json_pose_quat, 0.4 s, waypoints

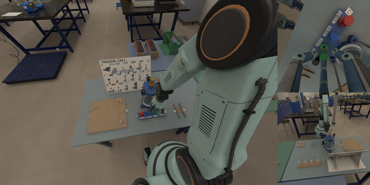R 306 23 83, -1 1 -100, 100 9 -1, 19, tips 0 -17 146, 15 9 146, -15 9 146. Base. Camera 41 198 718, 56 -9 -82, -16 -99 0
{"arm": {"position": [0.306, 0.023, 0.083], "rotation": [0.007, -0.676, -0.737, 0.000], "gripper": 0.019, "thumb": [0.000, -0.017, 0.146], "index": [0.015, 0.009, 0.146], "middle": [-0.015, 0.009, 0.146]}, "base": [0.000, 0.000, 0.000]}

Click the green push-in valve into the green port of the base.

{"arm": {"position": [0.307, 0.023, 0.081], "rotation": [0.007, -0.675, -0.737, -0.002], "gripper": 0.004, "thumb": [0.000, -0.009, 0.142], "index": [0.002, 0.003, 0.139], "middle": [-0.002, 0.002, 0.139]}}
